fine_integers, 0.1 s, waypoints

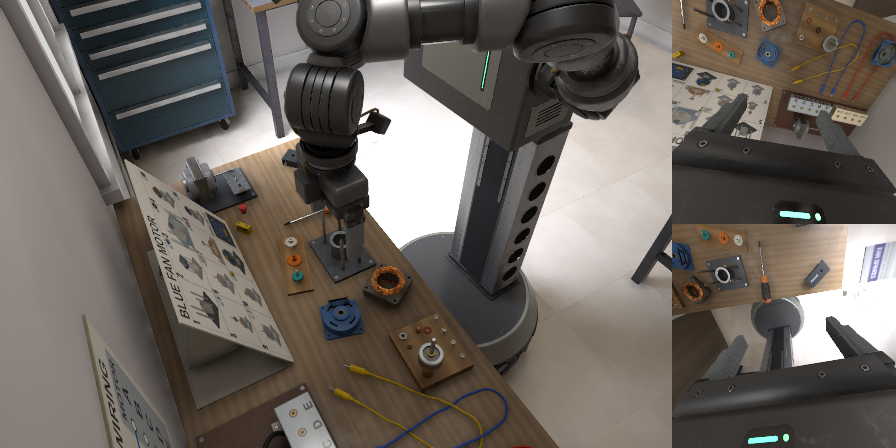R 356 -150 375, 0 0 -100, 0 -100 0, 110. L 586 257 366, 0 0 -100, 5 100 0, 97. Base. Camera 819 681 895, -33 -59 -74, -85 53 -5
35612,-15030,37508,-31398,-5,10,11000,58590,25676,36562,-852,-31395,-19,9691,0,0,0

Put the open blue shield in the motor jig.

35602,-14936,37533,-31409,-4,5,11000,57070,31004,32456,-4029,-31153,-47,9400,0,0,-2
